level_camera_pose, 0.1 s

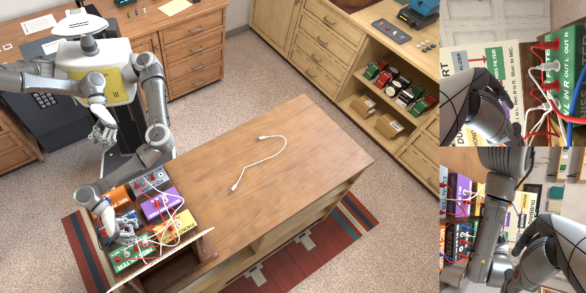R -436 963 644, -38 58 -72, 89 0 -46, 12, tips 16 31 122, 18 71 124, 6 47 80, -11 44 71. L -289 1143 371, 83 55 6, -12 7 99, 13, tips 16 -30 122, 17 -73 124, 6 -47 82, -11 -44 71. Base. Camera 1288, 1 83 55, 100 -2 0
R391741411462558428589500454012t500500500i500500500m500500500r500500500 L428786343583555506488507599013t500500500i500500500m500500500r500500500 B500500500

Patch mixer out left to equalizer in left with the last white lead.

R394743410469558425592500462012t499500499i500500501r500500499 L429773348581558507487506599012i500502499m500500498
